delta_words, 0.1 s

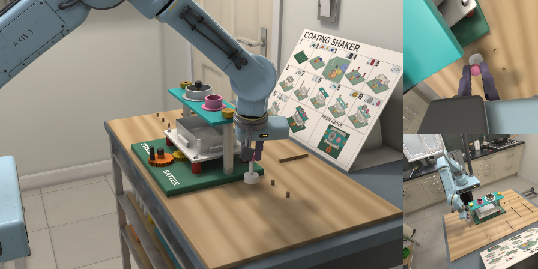R 88 414 893, -2 96 29, 100 0 7, 16. Camera 1367, -1 38 93, 100 2 0

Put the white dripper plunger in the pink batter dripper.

R up 41 near 1 tipaway 0 close 16
